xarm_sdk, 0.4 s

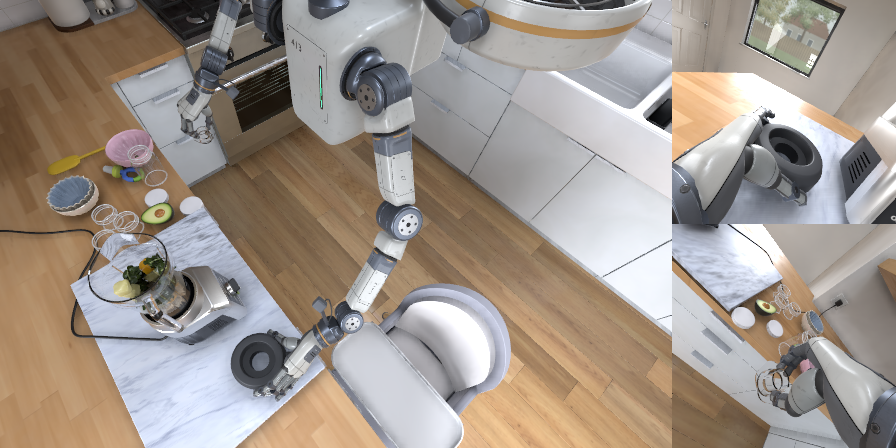R 284 -339 1061, 3 -15 -99, 100 10 1, 29, tips 15 23 124, 24 68 125, 7 66 125, -10 43 55, -22 42 51. L 510 328 975, 62 -66 -42, -76 -63 -14, 96, tips 15 9 123, 21 -130 107, 2 -120 117, -17 -113 115, -31 -125 83. Camera 478 535 1825, -34 -38 -86, -77 64 1
right.set_servo_cartesian([284.0, -338.9, 1061.3, 179.3, 8.5, 95.5])
right.set_gripper_position(258)
right.move_thumb(14.8, 23.2, 124.3)
right.move_index(23.5, 68.1, 125.3)
right.move_middle(7.2, 66.5, 124.7)
right.move_ring(-9.8, 42.9, 55.4)
right.move_little(-21.8, 41.8, 50.5)
left.set_servo_cartesian([509.8, 327.5, 975.2, -161.7, -63.5, -66.8])
left.set_gripper_position(850)
left.move_thumb(14.7, 9.0, 123.2)
left.move_index(20.7, -130.1, 106.5)
left.move_middle(2.4, -119.7, 117.4)
left.move_ring(-17.2, -113.5, 114.9)
left.move_little(-31.0, -124.9, 83.4)

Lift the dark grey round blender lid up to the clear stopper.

right.set_servo_cartesian([283.6, -339.0, 1061.6, 179.3, 8.5, 95.4])
right.set_gripper_position(125)
right.move_thumb(17.8, 47.1, 117.3)
right.move_index(21.4, 54.1, 121.2)
right.move_middle(6.7, 58.3, 121.7)
right.move_ring(-9.9, 43.0, 55.1)
right.move_little(-21.2, 41.0, 51.4)
left.set_servo_cartesian([507.1, 331.5, 991.5, -161.1, -63.4, -67.0])
left.move_thumb(13.0, -11.9, 127.3)
left.move_index(20.8, -130.0, 106.6)
left.move_middle(3.0, -108.0, 120.6)
left.move_ring(-16.1, -103.9, 117.5)
left.move_little(-30.8, -125.5, 83.8)
